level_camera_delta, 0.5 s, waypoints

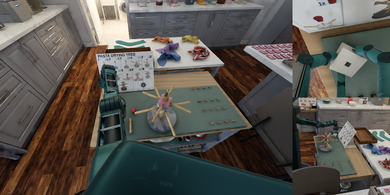R -271 594 540, 0 100 0, 84 0 -55, 50, tips 0 -19 151, 34 20 152, -36 21 152. Base. Head -75 50. Camera 656, 0 77 64, 100 0 0

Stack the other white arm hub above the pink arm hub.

R500457500500500500485t500504499i488494497m512495497 B500500500
